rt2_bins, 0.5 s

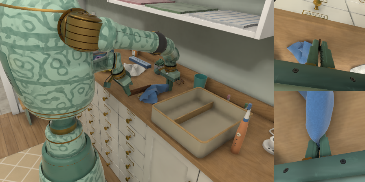R 595 -98 14, 9 0 -100, 0 100 0, 4. L 323 -71 60, 40 3 -91, 0 100 3, 7. Base. Camera -200 -851 600, 52 70 -49, 81 -58 3

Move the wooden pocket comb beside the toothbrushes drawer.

0 128 128 128 128 128 128 246 128 134 134 128 128 119 244 128 128 128
